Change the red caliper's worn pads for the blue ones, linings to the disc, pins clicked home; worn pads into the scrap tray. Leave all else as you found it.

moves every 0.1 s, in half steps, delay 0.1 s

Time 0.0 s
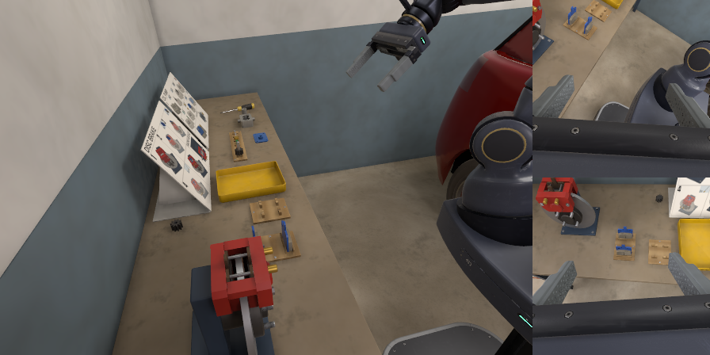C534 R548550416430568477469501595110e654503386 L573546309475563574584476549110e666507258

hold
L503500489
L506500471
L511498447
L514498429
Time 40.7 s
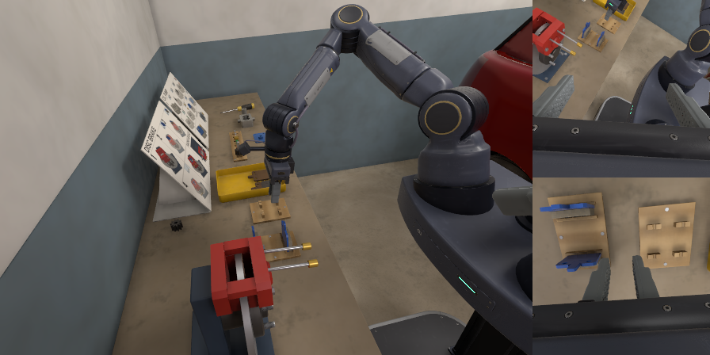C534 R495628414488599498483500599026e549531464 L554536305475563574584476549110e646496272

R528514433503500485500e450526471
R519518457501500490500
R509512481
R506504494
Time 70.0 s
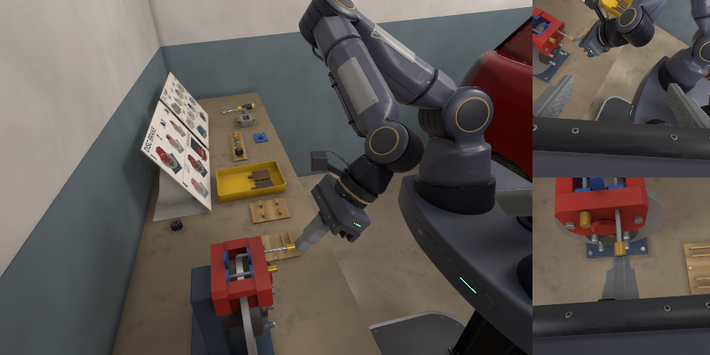C534 R505601344437577489483500598000e528519418 L555536305475563574584476549110e646496272

R455500494
R462498495
R467498496
R471498498
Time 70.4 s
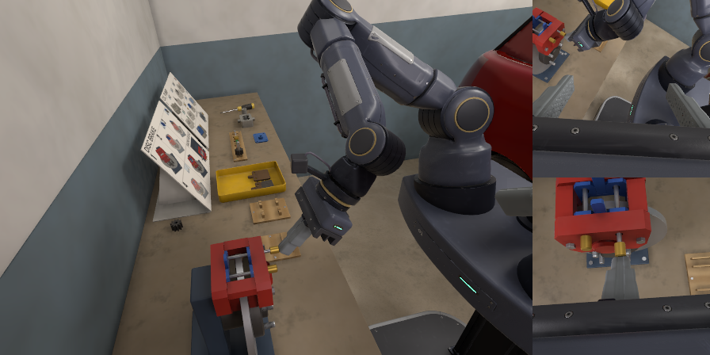C534 R498601343437577489483500598000e527520419 L555536305475563574584476549110e646496272

R478498499
hold
R486498499
hold
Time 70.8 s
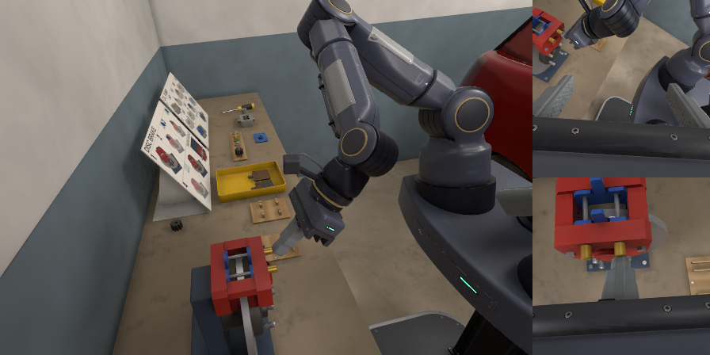C534 R495601342438577489483500598000e527521419 L555536305475563574584476549110e646496272

hold
R502498503
R520494507499500503540
R539474507499500503540e515480505
R549448508501500502540e528466512
R547434509500500500540
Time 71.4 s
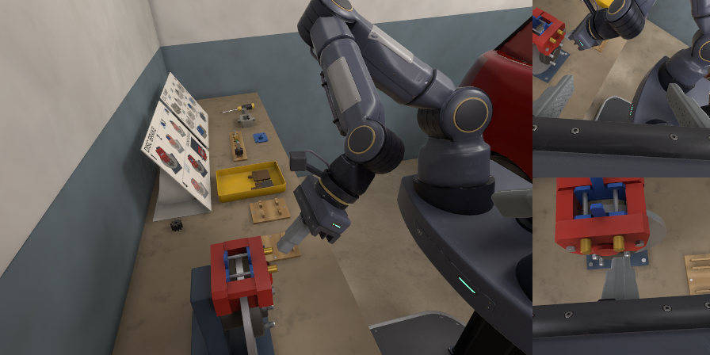C534 R499599343437577489483500598000e528519419 L554536304475563574584476549110e646496272

R542434508500500500540
R529446506500500500540
R520464502500500500529
R508480502
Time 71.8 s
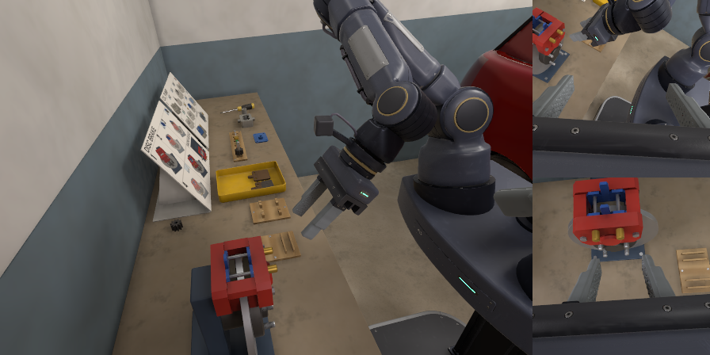C534 R507586344436576489483500598055e537510423 L554536304475563574584476549110e646496272

R504492502
hold
hold
hold
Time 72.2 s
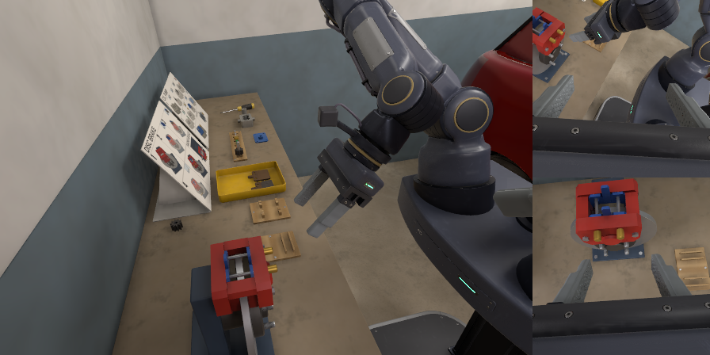C534 R508584345436576489483500599070e538509423 L554536304475563574584476549110e646496272

hold
hold
R503498501
hold
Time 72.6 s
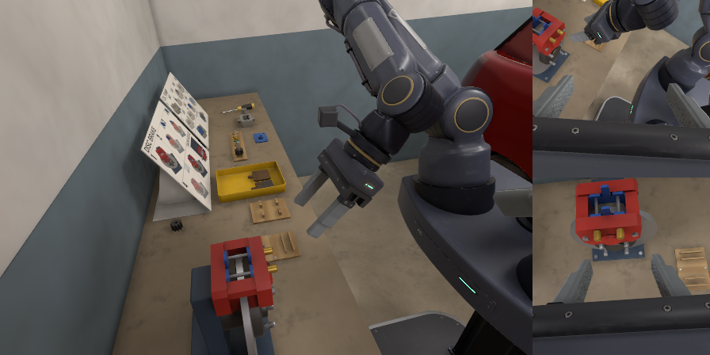C534 R508584345436576489483500599070e538509423 L554536304475563574584476549110e646496272

hold
hold
hold
hold
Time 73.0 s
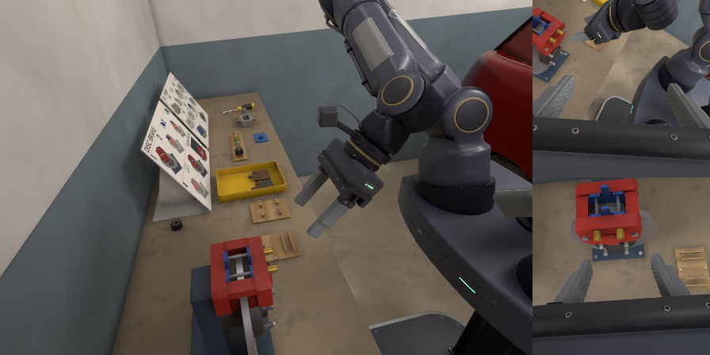C534 R508584345436576489483500599070e538509423 L554536304475563574584476549110e646496272

done
